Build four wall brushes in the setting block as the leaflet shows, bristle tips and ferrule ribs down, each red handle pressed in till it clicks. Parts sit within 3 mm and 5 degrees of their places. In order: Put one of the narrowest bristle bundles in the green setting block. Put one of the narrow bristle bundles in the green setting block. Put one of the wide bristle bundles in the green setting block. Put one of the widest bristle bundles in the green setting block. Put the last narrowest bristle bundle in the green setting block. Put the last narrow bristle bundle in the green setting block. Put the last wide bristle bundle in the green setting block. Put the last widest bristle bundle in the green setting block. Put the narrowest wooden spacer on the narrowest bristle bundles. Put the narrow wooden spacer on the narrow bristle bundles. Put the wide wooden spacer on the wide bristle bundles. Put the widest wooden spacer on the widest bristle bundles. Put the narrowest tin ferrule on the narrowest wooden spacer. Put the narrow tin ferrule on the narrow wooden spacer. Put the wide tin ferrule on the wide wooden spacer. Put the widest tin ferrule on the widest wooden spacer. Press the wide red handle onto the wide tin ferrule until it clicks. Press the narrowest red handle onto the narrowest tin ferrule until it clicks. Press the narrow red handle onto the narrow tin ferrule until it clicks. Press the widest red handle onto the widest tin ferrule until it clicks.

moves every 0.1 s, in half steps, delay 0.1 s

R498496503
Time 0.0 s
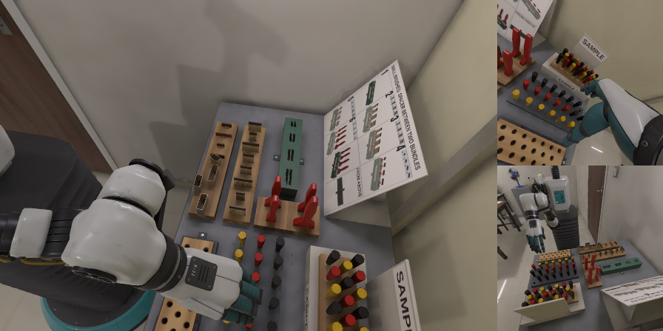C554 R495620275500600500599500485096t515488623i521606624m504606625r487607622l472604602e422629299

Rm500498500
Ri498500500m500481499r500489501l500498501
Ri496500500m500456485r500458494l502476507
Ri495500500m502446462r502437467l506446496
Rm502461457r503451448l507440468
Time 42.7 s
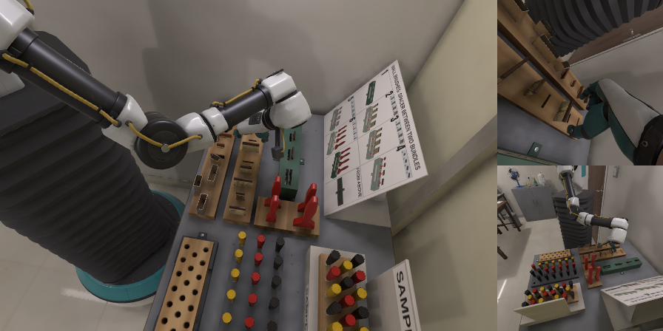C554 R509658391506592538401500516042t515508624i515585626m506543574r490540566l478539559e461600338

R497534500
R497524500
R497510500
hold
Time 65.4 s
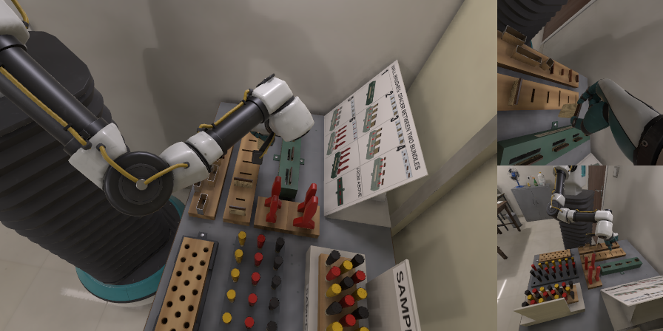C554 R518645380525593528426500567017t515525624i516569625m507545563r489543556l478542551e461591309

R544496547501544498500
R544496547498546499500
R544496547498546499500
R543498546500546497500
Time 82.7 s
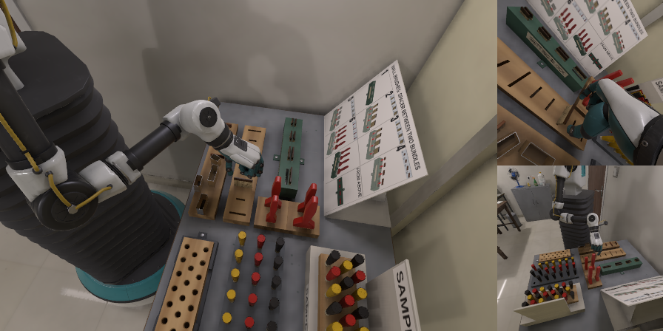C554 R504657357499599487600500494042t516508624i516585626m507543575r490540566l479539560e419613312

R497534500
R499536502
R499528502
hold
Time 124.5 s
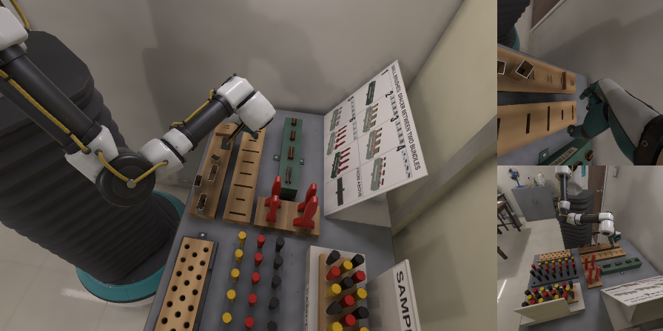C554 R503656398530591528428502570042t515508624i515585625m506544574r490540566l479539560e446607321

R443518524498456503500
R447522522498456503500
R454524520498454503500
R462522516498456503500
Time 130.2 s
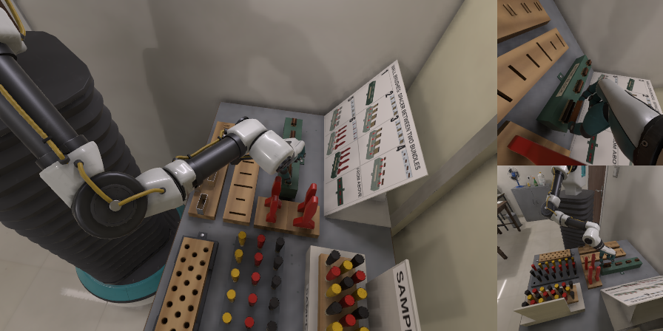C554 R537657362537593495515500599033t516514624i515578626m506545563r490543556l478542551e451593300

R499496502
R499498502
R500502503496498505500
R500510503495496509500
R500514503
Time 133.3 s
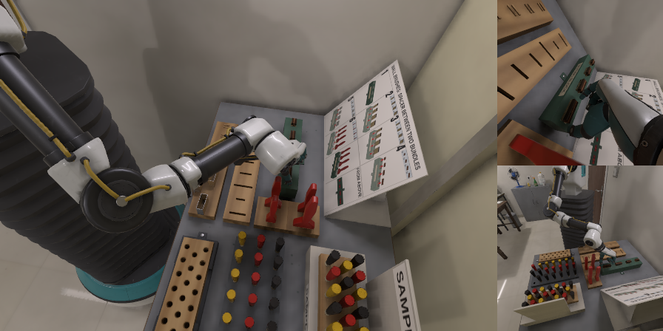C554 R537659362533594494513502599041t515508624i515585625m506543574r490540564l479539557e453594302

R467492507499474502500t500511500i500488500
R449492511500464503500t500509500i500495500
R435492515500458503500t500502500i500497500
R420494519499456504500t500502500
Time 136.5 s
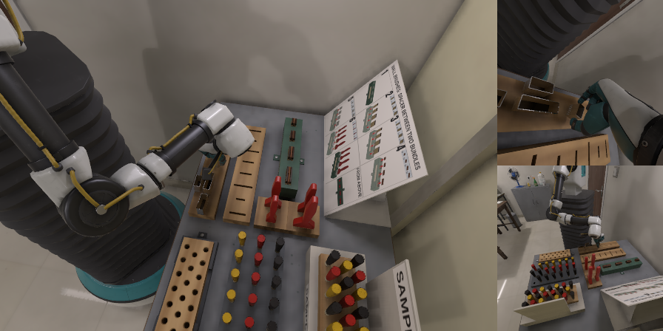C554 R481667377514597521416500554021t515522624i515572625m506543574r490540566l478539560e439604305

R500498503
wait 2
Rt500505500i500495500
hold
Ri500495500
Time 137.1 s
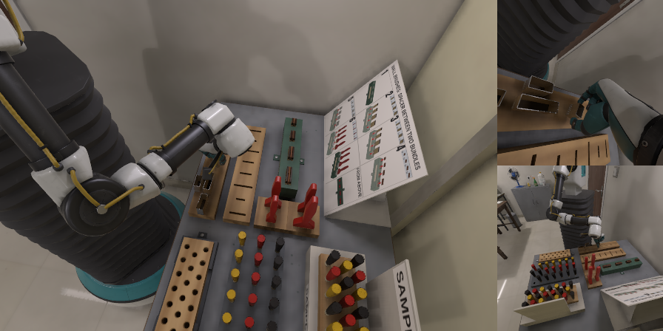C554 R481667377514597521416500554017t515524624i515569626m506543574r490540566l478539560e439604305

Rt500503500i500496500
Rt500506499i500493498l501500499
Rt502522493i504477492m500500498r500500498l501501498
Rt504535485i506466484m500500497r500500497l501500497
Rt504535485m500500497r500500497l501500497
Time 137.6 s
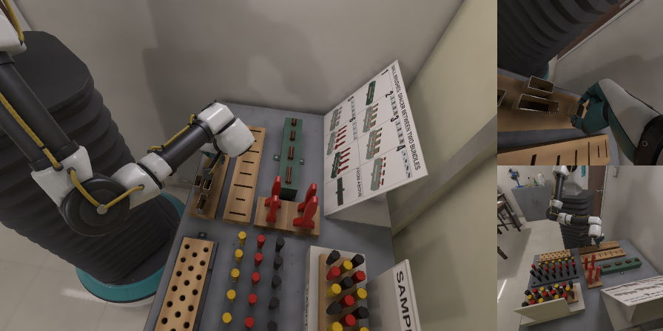C554 R481667377514597521416500554012t515527624i516565625m507543573r490540565l479539559e439604305

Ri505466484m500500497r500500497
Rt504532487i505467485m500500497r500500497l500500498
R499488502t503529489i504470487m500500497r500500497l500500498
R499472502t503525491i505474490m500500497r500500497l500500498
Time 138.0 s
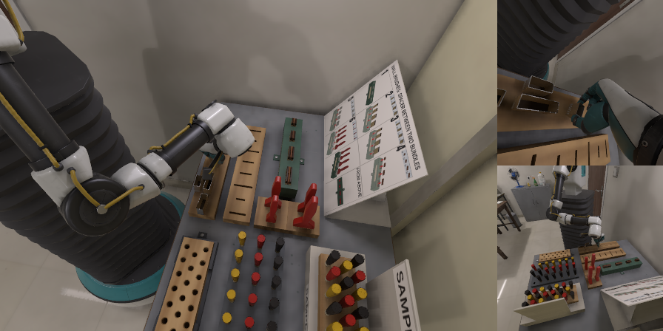C554 R481667377514597521416500554011t515528624i515565625m507543569r490540561l479539556e439604305

R507454508500504500500t503522493i503477492m500500497r500501497l500501498
R521444516500510500500t504521493i497478491m500500497l500501498
R538444527500520500500t508526490i496473488m500500497r499501498l500501498
R553450536500532500500t508526491i501474490m500501498r499501498
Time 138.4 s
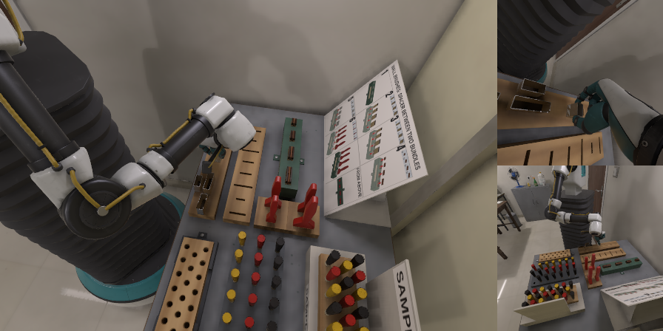C554 R483661378515597521417500556011t513528624i519565625m507543565r491541558l479540553e442601303

R567462547500542500500t504523492i504478492l500501499
R579476554500544500500t501520494i503481494m500501499r500501499l500501499
R587486560500544500500t500518495i501483494r500502499
R595492566500544500500t500517495i503484495
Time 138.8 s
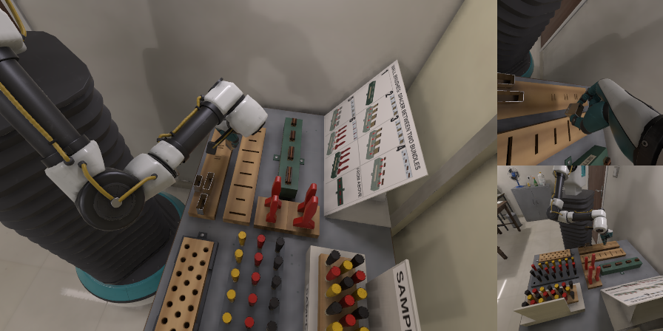C554 R495653386519597517433500574012t518528624i515565625m507544563r490542556l478541551e447601308

R598496569500546500500t500515496i502485496
R603498570498546499500i502486496
R603498570498546499500t500517495i502483495
R601496569500544497500
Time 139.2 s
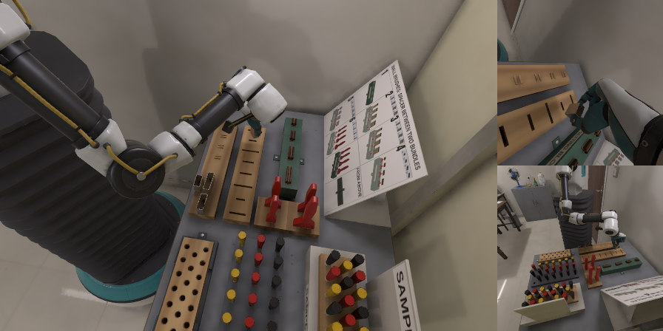C554 R514653398522597511458500591013t517527624i515565625m507545563r490543556l478542551e452605327

R597498565500544497500
R589498559500544497500
R578500553500544497500
R568500546500546497500
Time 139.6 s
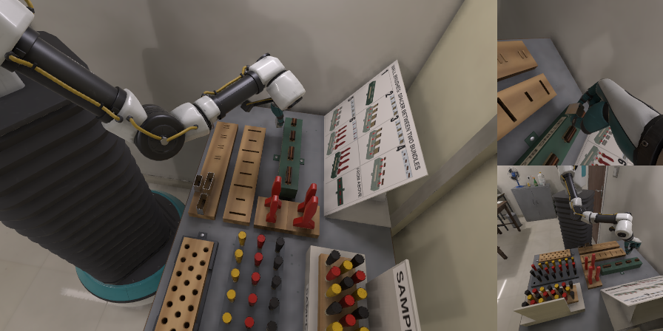C554 R533653410524597504485500599012t517528624i515565625m507545563r490543556l478542551e458602347

R553500536500540497500
R534500524500532497500
R517498513500520497500
R505498506
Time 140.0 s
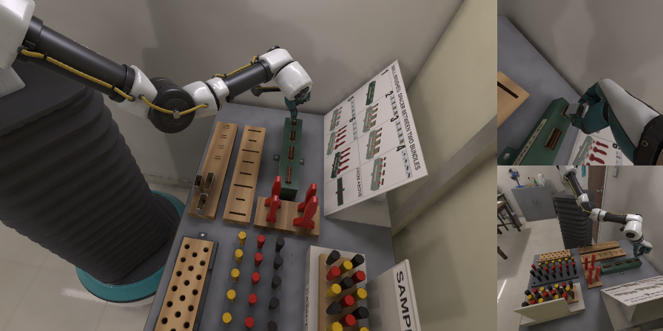C554 R545654417524597497512500599012t517528624i515565625m507545563r490543556l478542551e462596359

hold
Rt499516495
R496496499498500499500
hold
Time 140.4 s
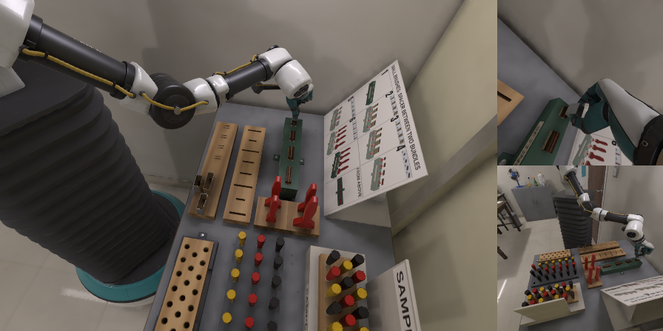C554 R546654418525597496515500599012t516528624i515565625m507545563r490543556l478542551e462596361

hold
R497504500t501518495i503482494
R496510499
R496510499
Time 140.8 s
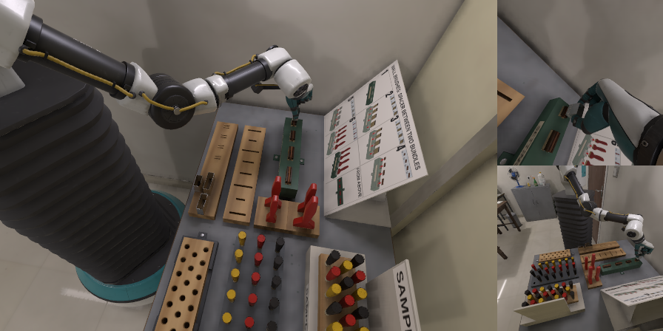C554 R546654417525597495515501599012t515528624i515565625m507545563r490543556l478542551e461596361

R497506500
R497508500i504481493
R497510500
Rt502519494i503481493
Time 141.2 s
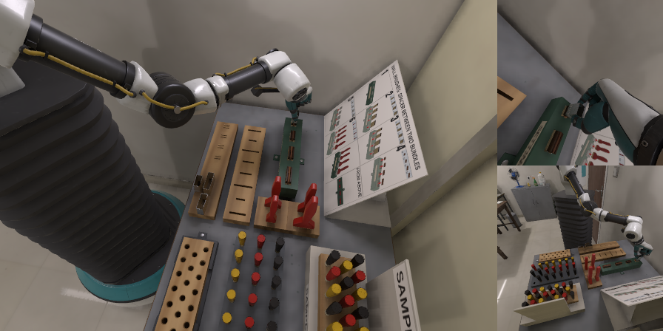C554 R546657417525597495515501599012t515527624i516565625m507545563r490543556l478542551e462596362

Rt503523492i502479492
Rt504526491i503476491
hold
hold
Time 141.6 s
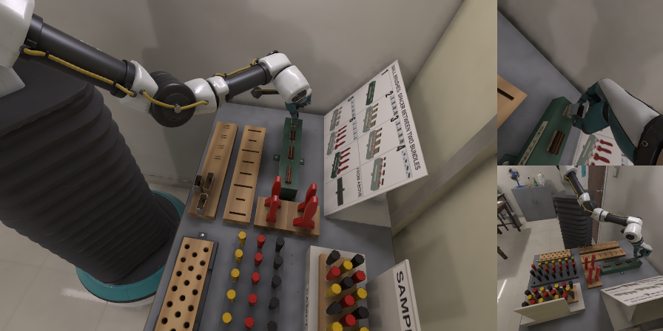C554 R546658417525597495515501599012t514528624i517565625m507545563r490543556l478542551e462596362

Rt503524492i501475490
R496498499
R496504499
R496512499500500500500
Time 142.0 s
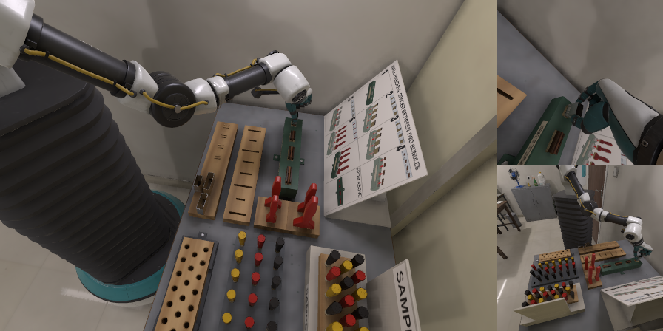C554 R546658417525597495516501599012t516528624i520565626m507545563r490543556l478542551e462596362

R494516501t503523492i499476490
R494514501
Rt504523492i502477491
Rt504522493i504480493
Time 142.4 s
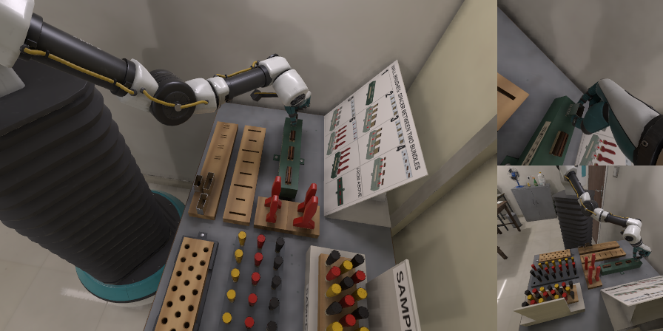C554 R546661417525597495516501599012t516527624i515564625m507545563r490543556l478542551e462595363

Rt503522493
hold
Ri502480493
Rt501511497i500490497
Rt501500500i501500500
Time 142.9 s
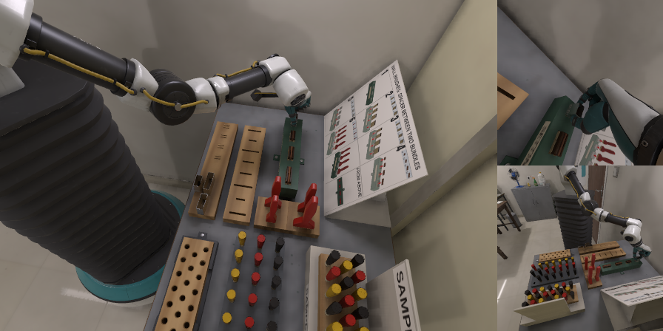C554 R546661417525597495516501599012t516527624i516564625m507545563r490543556l478542551e462595363

R498498499t500498500i501502500
R498496499t500496500i501504500
R498482499t500491500i500510500m500499503r500499502l500499501
R497462500t499491500i499510500m500499506r500496503l501497503
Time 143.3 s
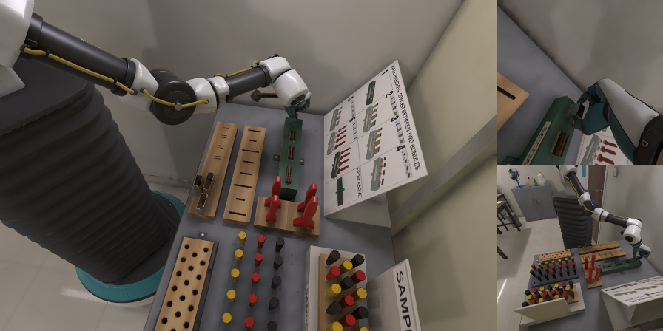C554 R546661417525597495516501599017t516524624i516567625m507545563r490543556l478542551e462595363

R491454493t499495500m500500507r500499505l501498505
R480460487m500500506r500499504
R467474474500500497500m500500505r500501505l500500502
R457480467m500500504l500500502
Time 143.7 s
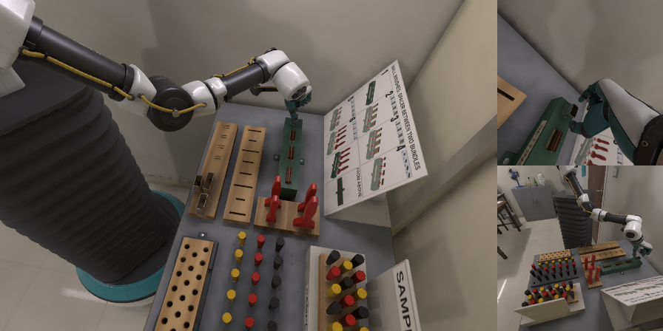C554 R544655416525597495516501599029t515516624i515577625m507544570r490541561l479539555e460598359

R446484455500500497500r500500503
R435486450500500497500r500500502l500500502
R427492444500498497500
R422494437500498497500r500499501l501500502
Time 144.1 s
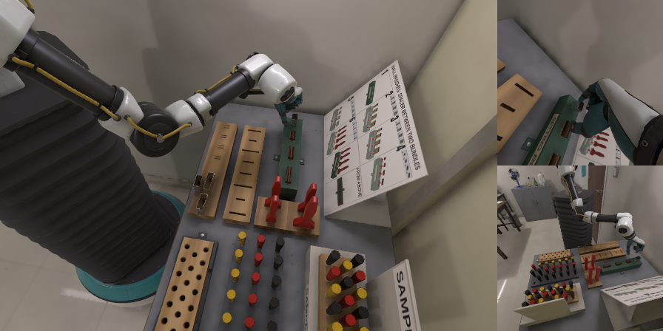C554 R535652409527596495516500599029t515516624i515577625m507544574r490541565l478539558e452606347

R416496432500498497500r500499501
R411496428500500497500
R407498428500500497500
R405498426500500497500
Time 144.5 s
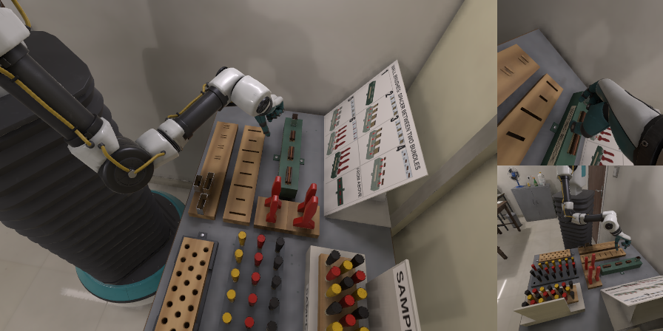C554 R520651396530595495515500599029t515516624i515577625m507544574r490540566l479539559e441611327

R406498425
R405498424500498497500
R408500426
R408502429500500497500
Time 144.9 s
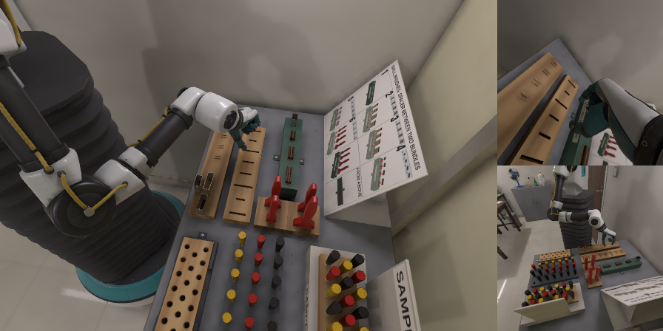C554 R502651382532595495515500599029t515516624i515577625m507544574r490540566l479539560e430606304

R415506434497500498500
R418512436497500498500
R424518441500498497500
R430524446500500497500
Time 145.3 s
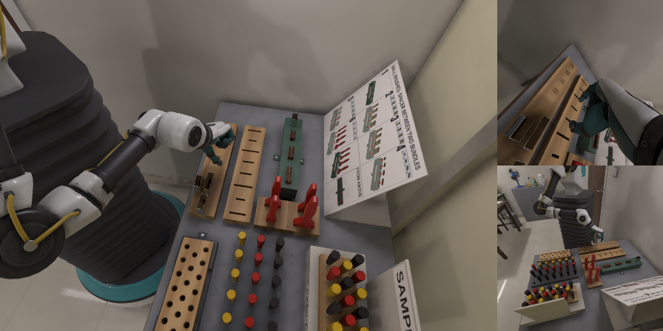C554 R486652369534594495514500599029t515516624i515577625m507544574r490540566l479539560e420596285

R440526453500500497500
R449526461498500496500
R461520472
R475516483
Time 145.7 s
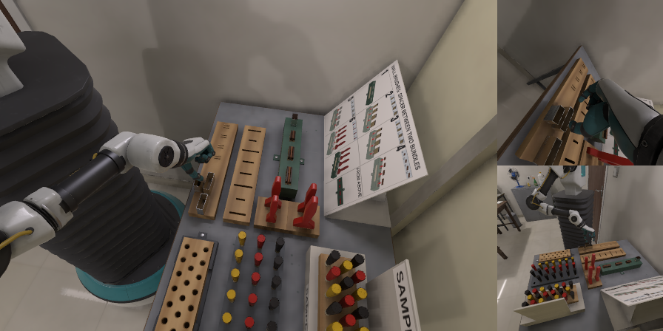C554 R474657359536593495514500599029t515516624i515577625m507544574r490540566l479539560e409588277

R488510493
hold
R499500502
hold
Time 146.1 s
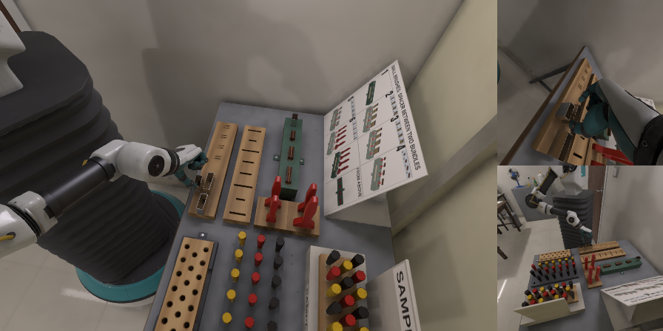C554 R470659356537593495514500599029t515516624i515577625m507544574r490540566l479539560e405588276

hold
R499522504
R500544503
R500546503
R500526503
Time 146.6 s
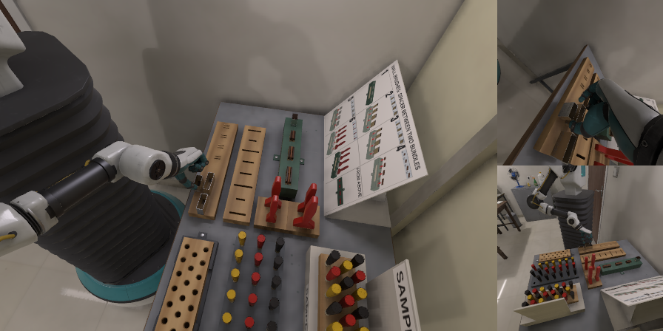C554 R470664356537593495514500599029t515516624i515577625m507544574r490540566l479539560e402590279

R499510502
hold
R500500503
hold
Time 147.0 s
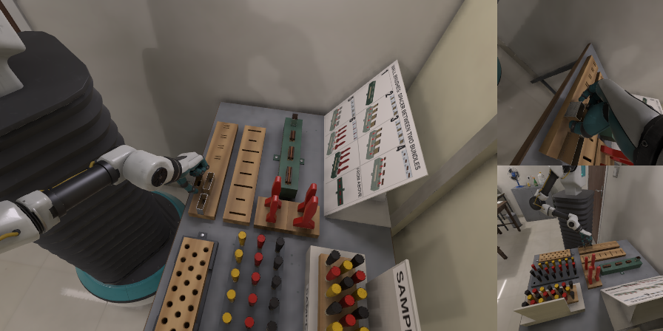C554 R470667356537593495514500599029t515516624i515577625m507544574r490540566l479539560e401592281

hold
Rt500505500i500496500
hold
Ri500496500
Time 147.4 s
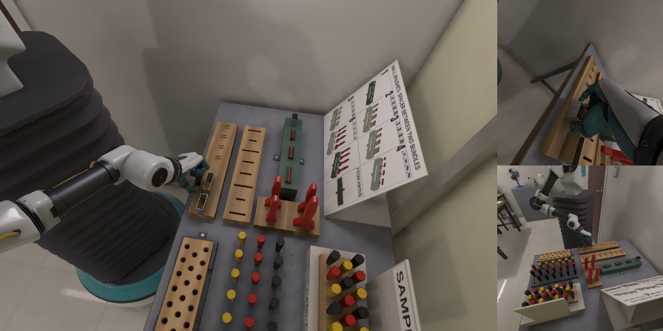C554 R470668356537593495514500599028t515517624i515576625m507544574r490540566l479539560e401593281

Rt500504500i500496500
hold
Rt500499500i499500500
Rt501515496i502484496m500500499r500500499l500500499
Rt503531490i504469489m500500497r500500497l500500497
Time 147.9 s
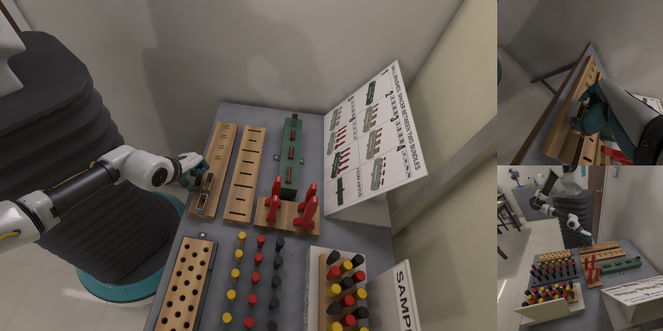C554 R470667356537593495514500599022t515521624i515572625m507544574r490540566l479539560e401593281

Rt504540484i506462483
Rt504537486i507464485m500500497r500500497l501500497
Rm500500497r500500497
Rt503533488i506468488m500500497r500500497l501501498
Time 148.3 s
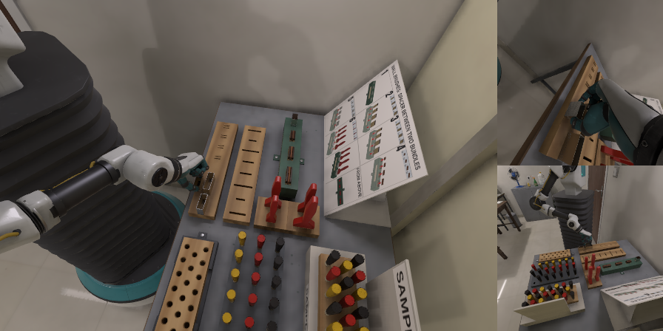C554 R470668356537593495514500599018t515524624i515570625m507544571r490540563l479539556e401593281

R500488503t502529490i505472490m500500497r500500497l500500498
R499470504t501524493i504476493m500500497r500500497l500500498
R499456504t501521495i504479495m500500497l500500498
R499452502t500518495i503481495m500500497r500501498l500501498
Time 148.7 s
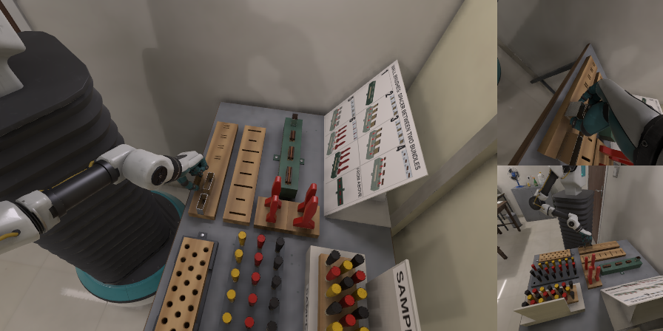C554 R470665356537593495514500599019t515523624i514570625m507544567r490540559l479539554e401592280

R500454503t501516496i503483496m500500497
R502458504t501514497i502486497m500501498l500501499
R511466511t501515497i502485496r499501499l500501499
R526472518t501518496i502483495
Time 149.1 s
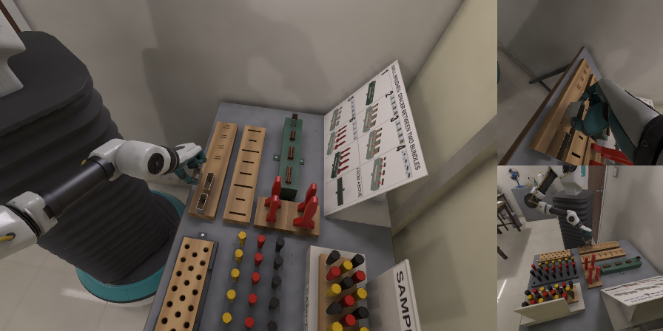C554 R470657356537593495514500599020t515523624i516570625m507544563r491541557l479540552e407586275

R544478532t502519495i502482495r500501499l500501499
R558486540t502521495i502481495r500502499
R569492548t502522494i502480494
R579496554i503480494
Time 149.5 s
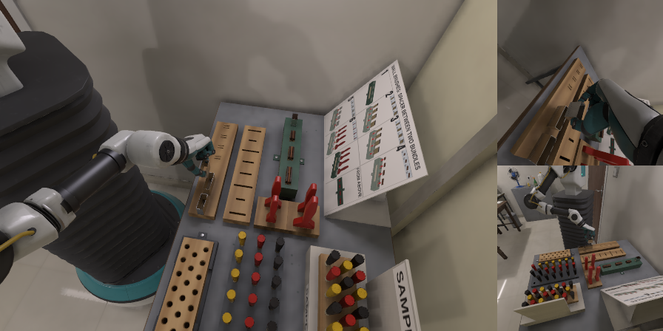C554 R478653361537593495514500599020t514523624i515570625m507545563r490542556l478542551e415587276

R589496559
R595498564t502521495
R600496567
R603496570
